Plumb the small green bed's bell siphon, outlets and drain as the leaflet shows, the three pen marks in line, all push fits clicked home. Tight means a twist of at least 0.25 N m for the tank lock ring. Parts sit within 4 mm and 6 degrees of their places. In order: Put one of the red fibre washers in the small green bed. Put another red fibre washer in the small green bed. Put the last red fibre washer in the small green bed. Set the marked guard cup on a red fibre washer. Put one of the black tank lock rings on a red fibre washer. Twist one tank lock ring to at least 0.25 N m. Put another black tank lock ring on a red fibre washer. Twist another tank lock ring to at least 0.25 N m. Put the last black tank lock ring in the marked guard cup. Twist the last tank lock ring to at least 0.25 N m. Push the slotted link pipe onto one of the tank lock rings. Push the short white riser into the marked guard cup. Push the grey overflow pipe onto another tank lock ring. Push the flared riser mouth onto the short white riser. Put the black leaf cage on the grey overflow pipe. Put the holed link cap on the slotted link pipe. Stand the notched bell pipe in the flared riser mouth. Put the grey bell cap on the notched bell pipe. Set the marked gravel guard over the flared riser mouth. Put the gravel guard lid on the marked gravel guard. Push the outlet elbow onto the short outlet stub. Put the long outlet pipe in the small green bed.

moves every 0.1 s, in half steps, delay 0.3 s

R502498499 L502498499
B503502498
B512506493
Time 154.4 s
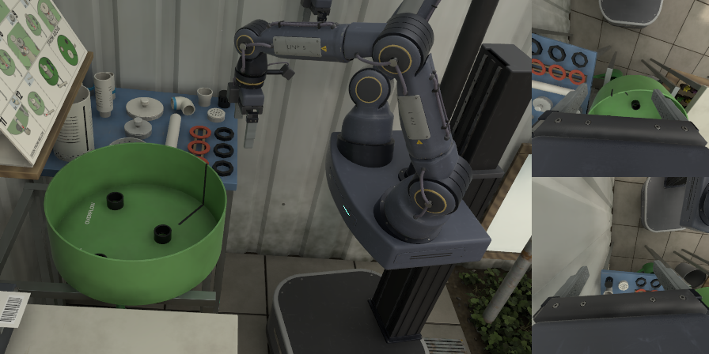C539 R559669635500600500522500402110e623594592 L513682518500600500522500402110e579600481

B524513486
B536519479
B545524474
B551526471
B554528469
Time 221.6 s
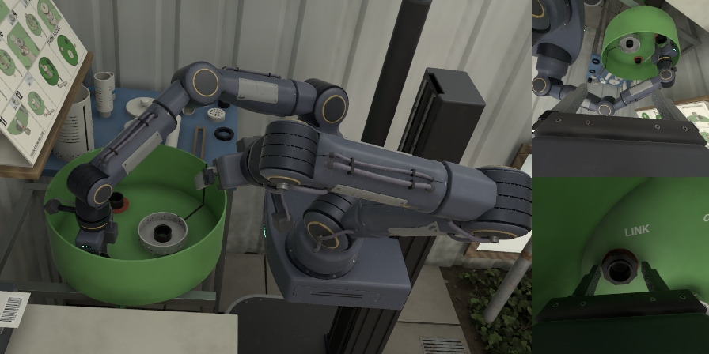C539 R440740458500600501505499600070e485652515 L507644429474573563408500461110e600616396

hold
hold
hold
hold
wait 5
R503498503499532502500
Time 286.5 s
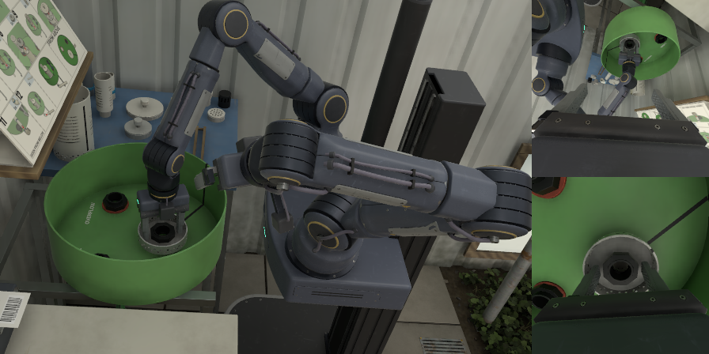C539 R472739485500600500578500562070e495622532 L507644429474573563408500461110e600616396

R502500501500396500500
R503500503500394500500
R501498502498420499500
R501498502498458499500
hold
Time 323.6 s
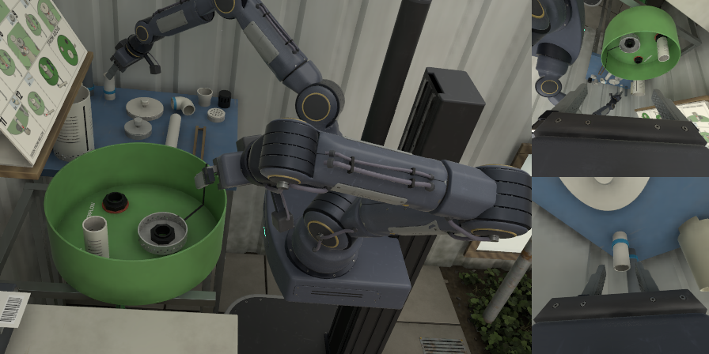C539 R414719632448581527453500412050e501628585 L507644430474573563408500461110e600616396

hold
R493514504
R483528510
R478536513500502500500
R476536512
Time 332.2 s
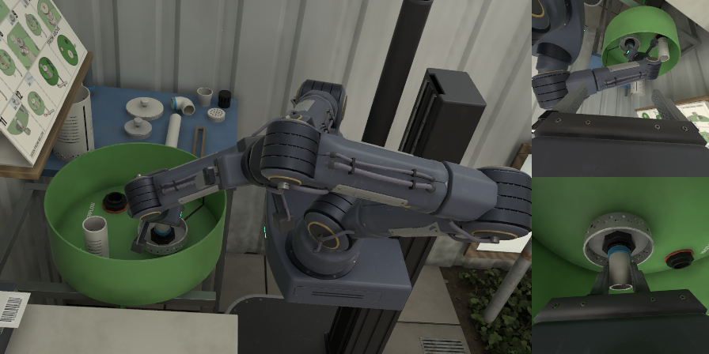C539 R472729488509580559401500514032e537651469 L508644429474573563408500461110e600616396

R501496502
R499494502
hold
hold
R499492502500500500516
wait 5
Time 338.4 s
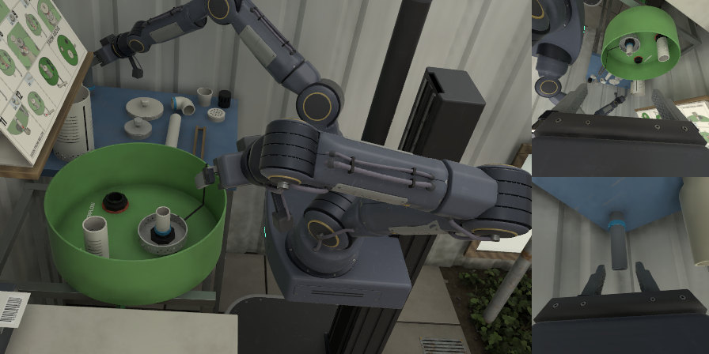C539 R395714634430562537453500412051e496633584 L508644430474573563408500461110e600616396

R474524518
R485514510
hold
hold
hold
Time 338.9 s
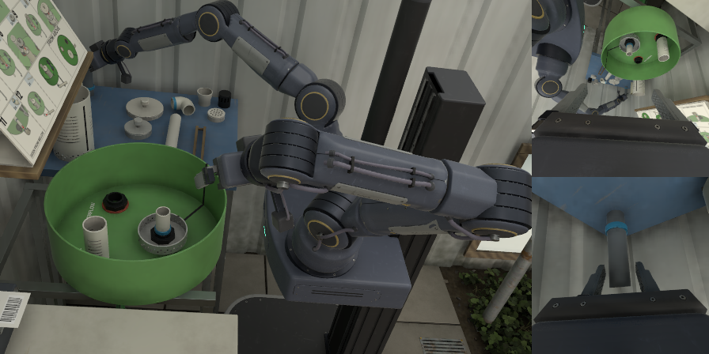C539 R388720638431562538452500412051e492647587 L507644430474573563408500461110e600616396

hold
hold
R501498498500500500468
hold
hold
R502498501
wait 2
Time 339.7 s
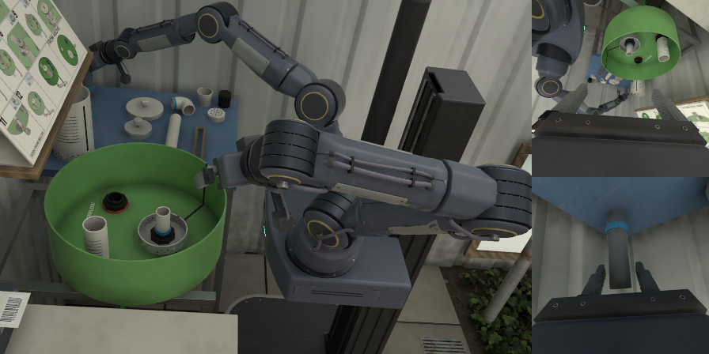C539 R388720638431562538452500412051e492647587 L507644430474573563408500461110e600616396

hold
hold
R506488493500498500500
R514468479
R525452455500496500500
R540450430500492500500
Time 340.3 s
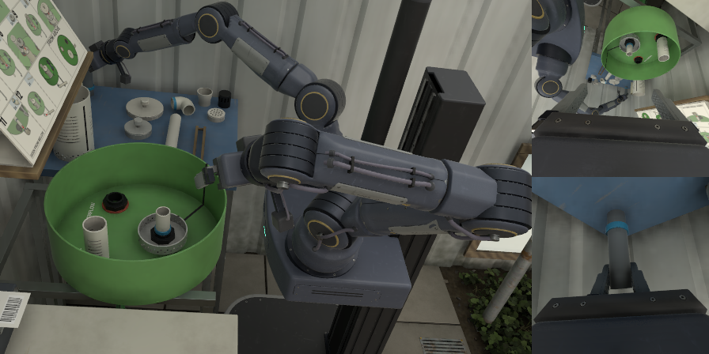C539 R388719638431562537453500412032e492646587 L507644430474573563408500461110e600616396

R551460414500490500500
R555468407500490500500
R556472403500490500500
R553474405500490500500
R551474404500490500500
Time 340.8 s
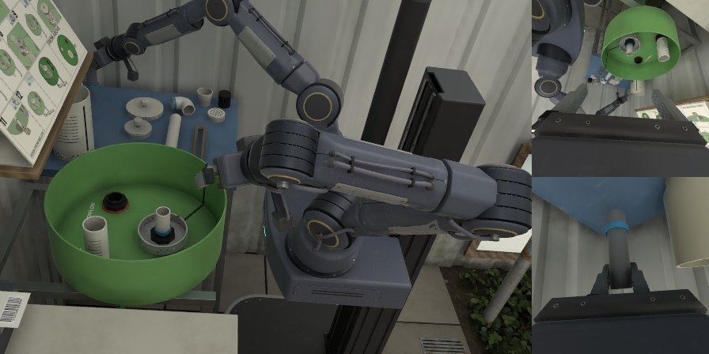C539 R397709622428562533458500409032e498624575 L508644430474573563408500461110e600616396

R551472400500488500500
R549468399500488500500
R545464398501490498500
R538460399500490500500
R534458399500490500500
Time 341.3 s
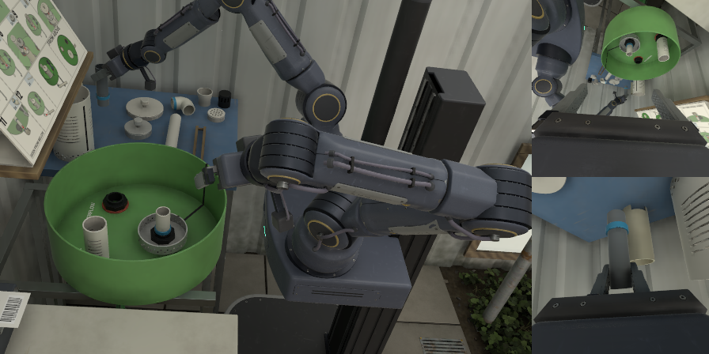C539 R411702596425561526467500406032e507609557 L507644430474573563408500461110e600616396

R532454399500488500500
R527450404500490500500
R525450403500490500500
R523452401500488500500
R524456399500488500500
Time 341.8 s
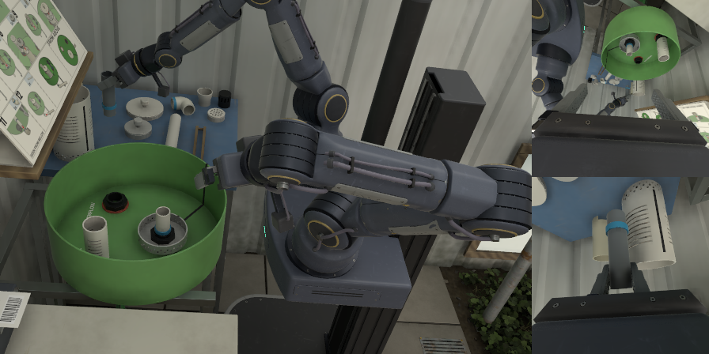C539 R421690566423561518477500403032e521599540 L507644430474573563408500461110e600616396

R525462395500490500500
R525472395500490500500
R527484395500490500500
R528504398500490500500
R528526398500488500500
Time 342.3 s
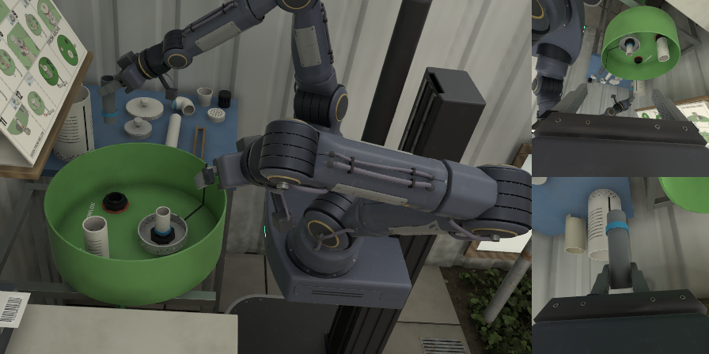C539 R427680541422562511486500401032e535595525 L508644430474573563408500461110e600616396

R524552413500488500500
R518578436498490499500
R512596456498490499500
R507602473500490500500e447550450
R506592487500490500500e450550457
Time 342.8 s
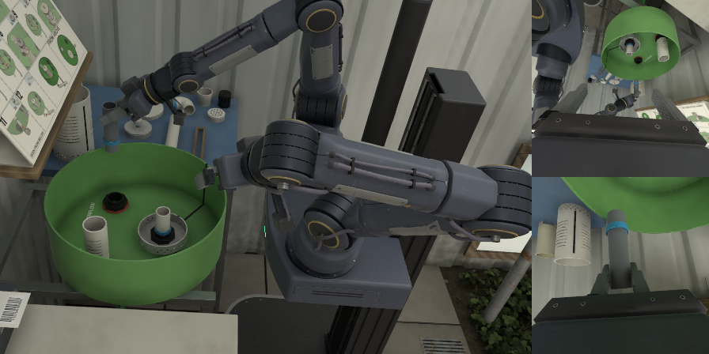C539 R434689514421562503497500400032e539601508 L508644429474573563408500461110e600616396

R506576493e457544467
R504546499e472528482
R501516502e488512492
R501502502e498502499
hold
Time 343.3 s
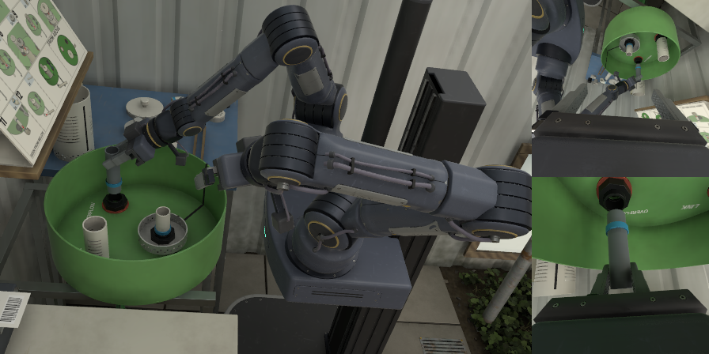C539 R435710510421562498503500400032e527612498 L507644429474573563408500461110e600616396

hold
hold
hold
R501496504
hold
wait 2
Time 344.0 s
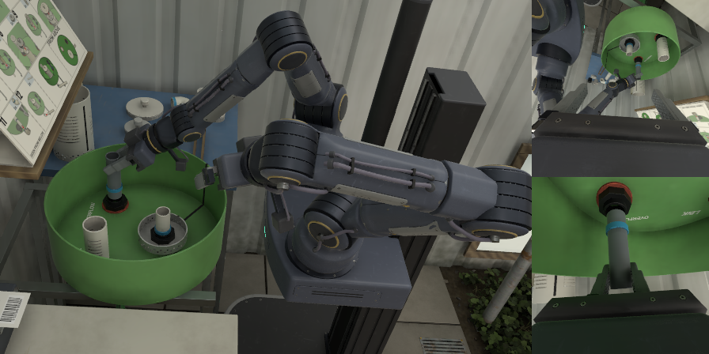C539 R435711510421562498503500400032e527613498 L508644429474573563408500461110e600616396

R503500503499498502500
R503504503
R503512503
R501516502
R501520502
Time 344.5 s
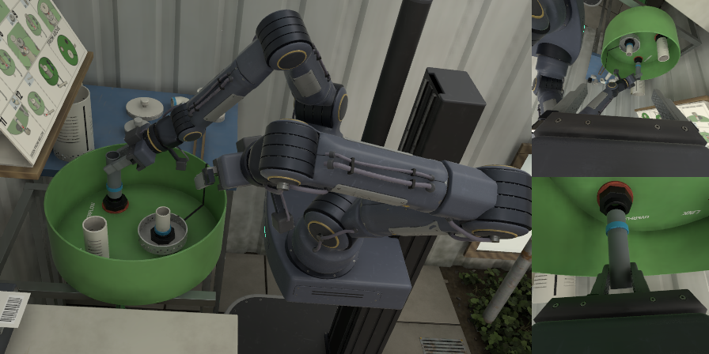C539 R435712510421561497504500400032e527613498 L508644429474573563408500461110e600616396

R502520501
hold
hold
R501498502
hold
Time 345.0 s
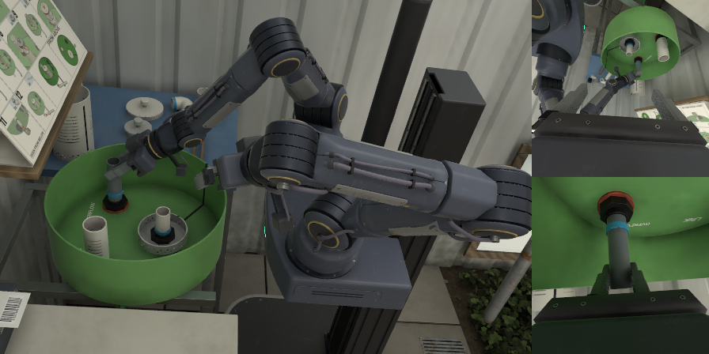C539 R435716510421561497504500400032e524616496 L507644429474573563408500461110e600616396

R501502502
R499514502
R496526501
R494532500
R493536502
R493538502
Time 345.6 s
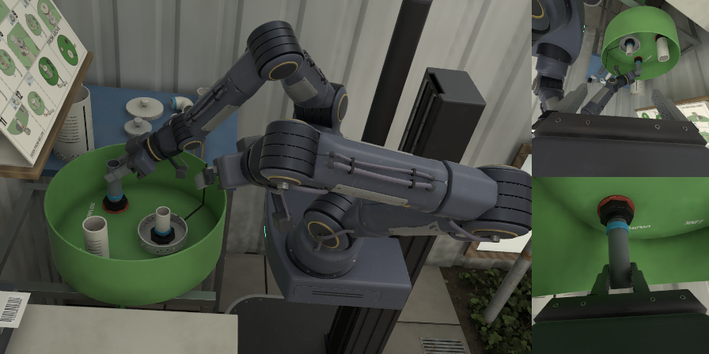C539 R435718510421561497504500400032e522618495 L508644429474573563408500461110e600616396

R495536503
R497526503499500496500
R499514502
R503504503
R506496502
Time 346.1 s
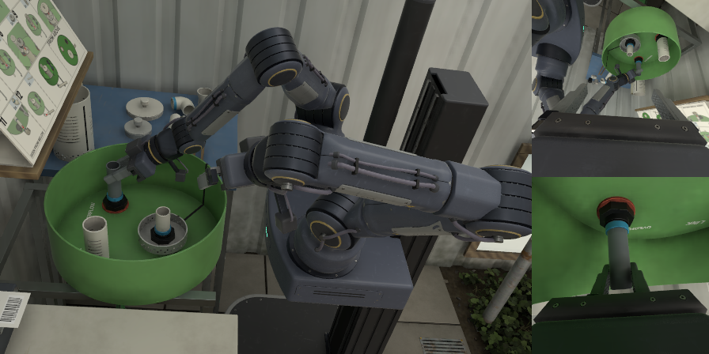C539 R435719510420559497503500400032e522620494 L508644429474573563408500461110e600616396

R506494502
hold
hold
R506494502499500496516
hold
hold
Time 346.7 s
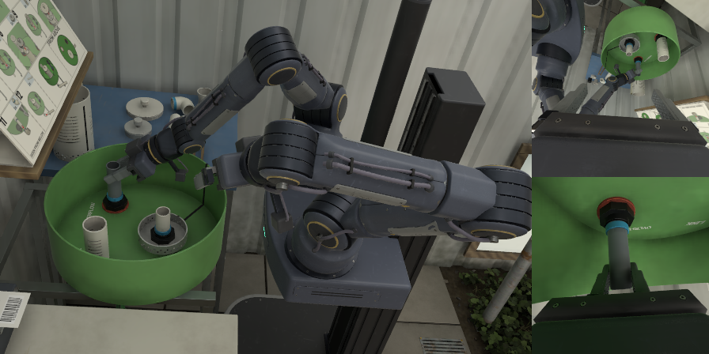C539 R435719510420560497503500400032e523619494 L507644429474573563408500461110e600616396

hold
hold
hold
R501496502
R510474503
R520448503500500500521e542462514
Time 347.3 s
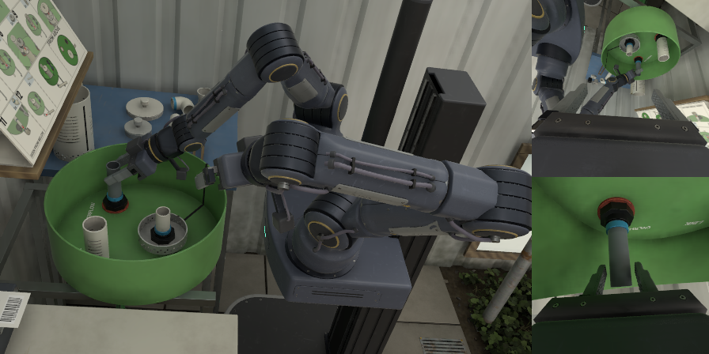C539 R436718510421561497503500400048e523618495 L508644429474573563408500461110e600616396

R514420502501504498500
R499400502500508494500
R484390504498510491500
R480394513499512489500
R488412536501512490500
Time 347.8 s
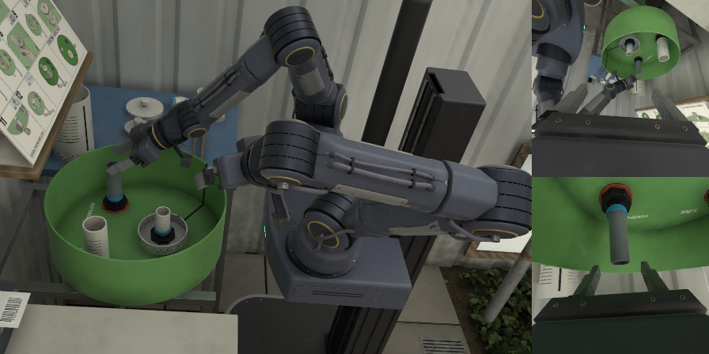C539 R437699510423564500500499400069e534607502 L508644429474573563408500461110e600616396

R503436563501512490500
R519470590499514489500
R529498604499514489500
R538518610499514489500
R542528609499514489500
